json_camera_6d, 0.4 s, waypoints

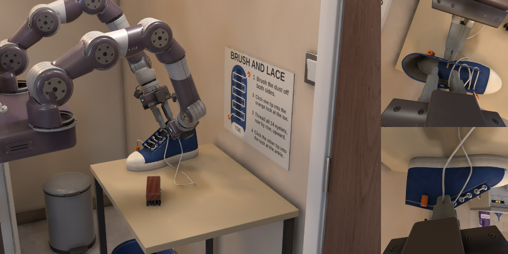R -52 25 1862, -27 33 90, -82 42 -40, 2. L -82 -14 1893, 40 91 11, -79 41 -46, 26. Base. Camera 782, -1 -94 -35
{"right": {"position": [-0.052, 0.025, 1.862], "rotation": [0.508, 0.847, -0.159, -0.818, 0.416, -0.397], "gripper": 0.002}, "left": {"position": [-0.082, -0.014, 1.893], "rotation": [0.464, -0.099, -0.880, -0.788, 0.407, -0.462], "gripper": 0.026}, "base": [0.000, 0.000, 0.000]}

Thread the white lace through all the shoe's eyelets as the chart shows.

{"right": {"position": [-0.053, 0.025, 1.862], "rotation": [0.508, 0.847, -0.159, -0.818, 0.416, -0.397], "gripper": 0.000}, "left": {"position": [-0.082, -0.014, 1.893], "rotation": [0.464, -0.100, -0.880, -0.788, 0.407, -0.462], "gripper": 0.009}, "base": [0.000, 0.000, 0.000]}
